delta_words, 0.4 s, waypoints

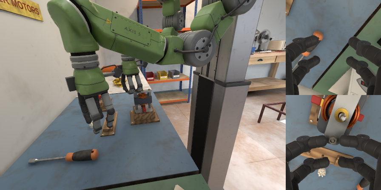R -65 212 567, 0 100 0, 48 0 -88, 15, tips 18 -15 130, 18 16 130, -18 14 130, -18 -14 130. L -135 193 306, 0 100 0, 63 0 -77, 45, tips 18 30 146, 18 -31 147, -18 -30 146, -18 30 147. Base. Camera 1174, -2 37 93, 100 6 0

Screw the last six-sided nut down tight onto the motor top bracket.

R right 9 near 7 ccw 38 close 7t500503499i500497499m500498500r500502500 L right 0 close 1t500499500i500501500m500501500r500500500 B500500500
